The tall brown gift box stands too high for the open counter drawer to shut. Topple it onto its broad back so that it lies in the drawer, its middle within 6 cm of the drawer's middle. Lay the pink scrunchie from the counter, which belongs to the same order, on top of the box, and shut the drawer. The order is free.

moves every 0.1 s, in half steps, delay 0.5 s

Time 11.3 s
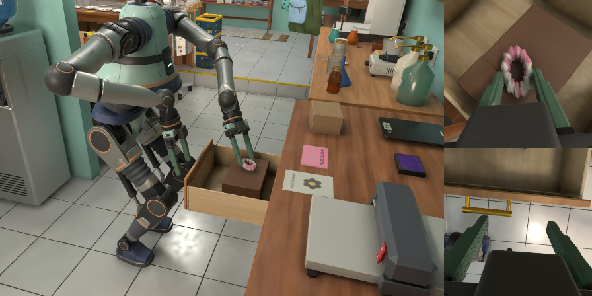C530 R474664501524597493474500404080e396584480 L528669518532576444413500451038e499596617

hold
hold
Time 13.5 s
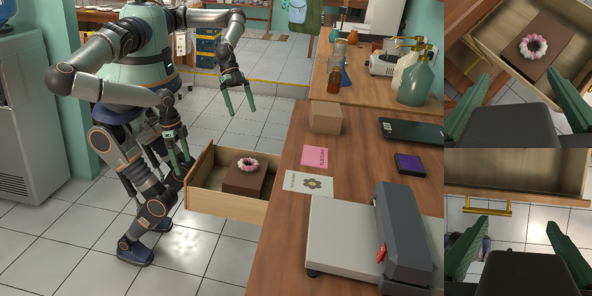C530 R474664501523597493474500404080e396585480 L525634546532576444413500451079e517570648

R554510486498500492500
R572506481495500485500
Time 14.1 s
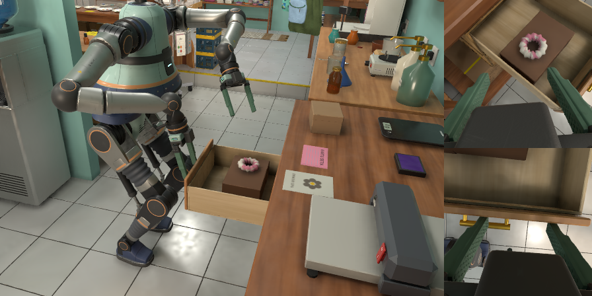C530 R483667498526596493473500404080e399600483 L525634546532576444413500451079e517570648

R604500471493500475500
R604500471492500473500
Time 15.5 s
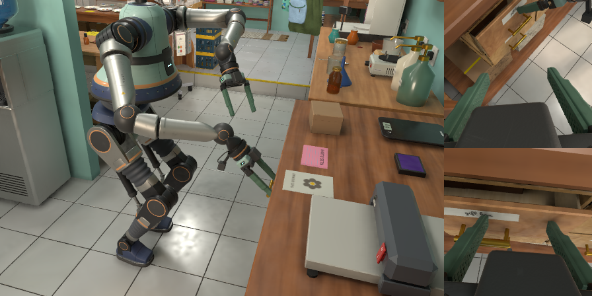C530 R549668481571568481474500404080e435618495 L525634546532576444413500451079e517570648

hold
hold
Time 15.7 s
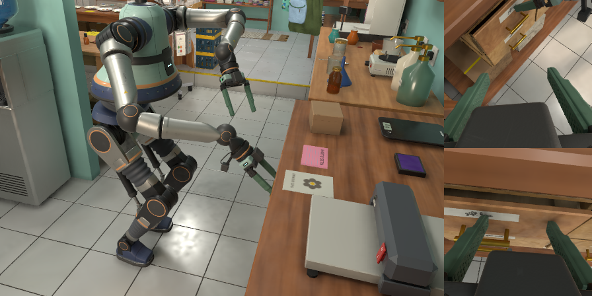C530 R551668480572567480474500404080e437617495 L525634546532576444413500451079e517570648

hold
R483484505
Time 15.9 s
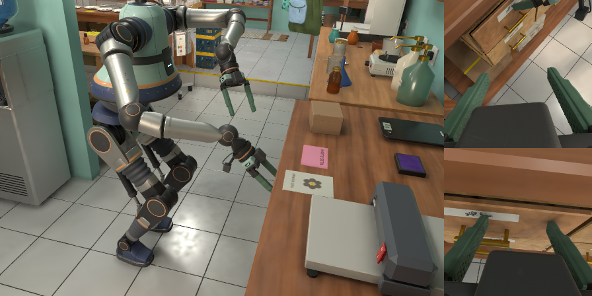C530 R552668479572567480474500404080e439616495 L525634546532576444413500451079e517570648

R458464512
R432452518
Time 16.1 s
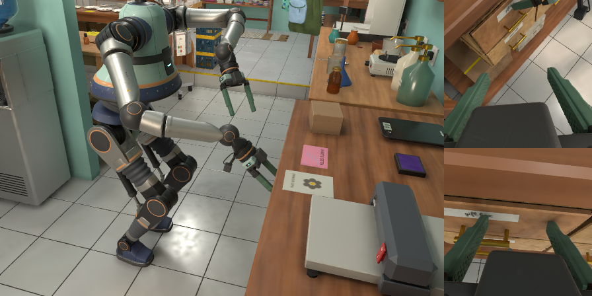C530 R552668479571567480473500404080e439616495 L525634546532576444413500451079e517570648

R425442520
R434452517
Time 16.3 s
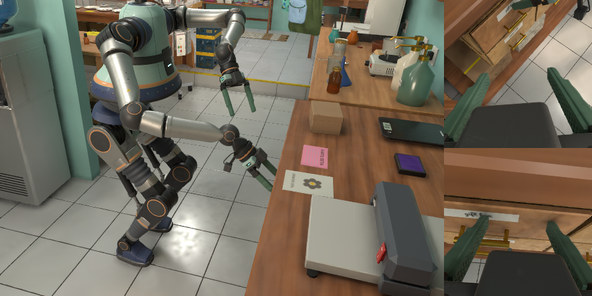C530 R552668479571567480473500404080e439616495 L525634546532576444413500451079e517570648

R450462515
R473480508
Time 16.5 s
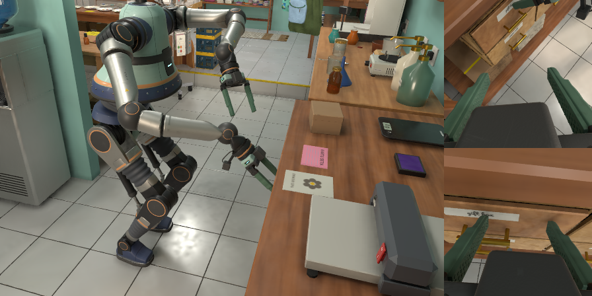C530 R548664481572567480473500404080e434615492 L525634546532576444413500451079e517570648

R490494503
hold
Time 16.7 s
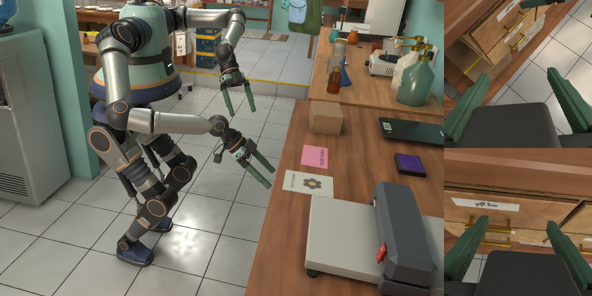C530 R540658483572567480473499404080e426612488 L525634546532576444413500451079e517570648

hold
hold
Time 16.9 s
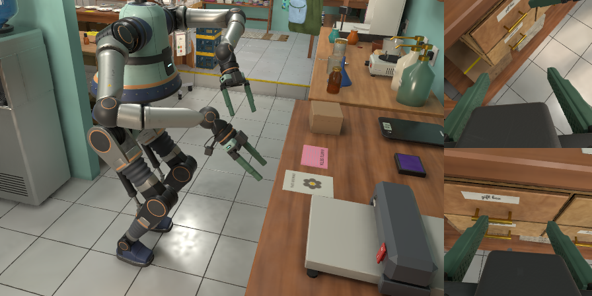C530 R535654484572567480473499404080e421608486 L525634546532576444413500451079e517570648

hold
hold
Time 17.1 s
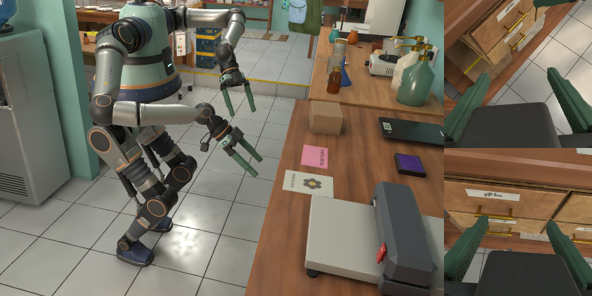C530 R534653485572567480473499404080e420608485 L525634546532576444413500451079e517570648

hold
hold
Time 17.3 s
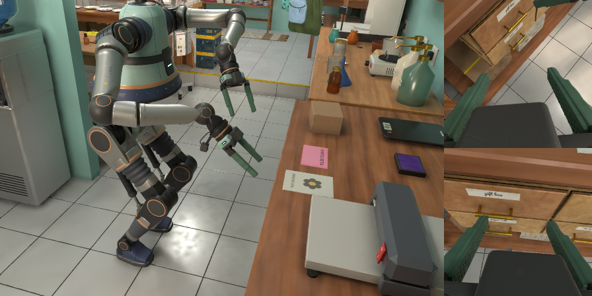C530 R533653485572567480473499404080e420608485 L525634546532576444413500451079e517570648

hold
hold
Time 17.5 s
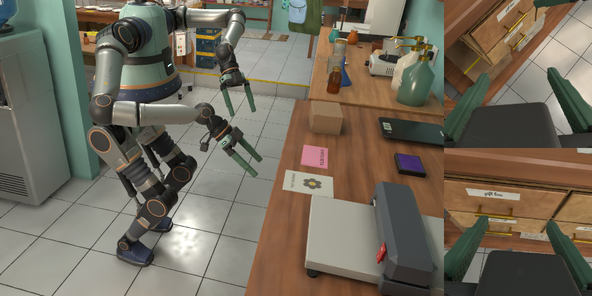C530 R533653485572567480473499404080e420608485 L525634546532576444413500451079e517570648

hold
hold
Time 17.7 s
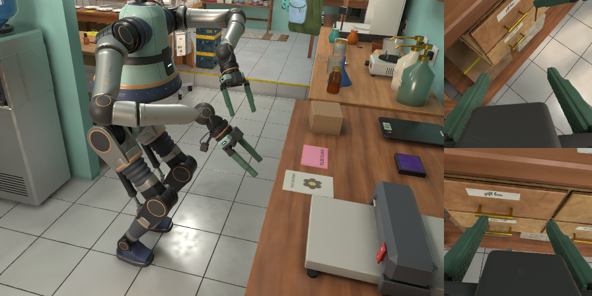C530 R533653485572567480473499404080e420608485 L525634546532576444413500451079e517570648

hold
hold
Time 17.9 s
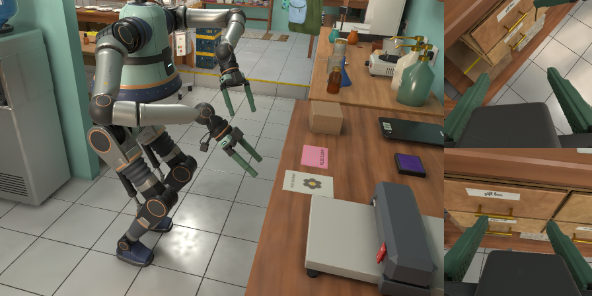C530 R533653485572567480473499404080e420608485 L525634546532576444413500451079e517570648

done
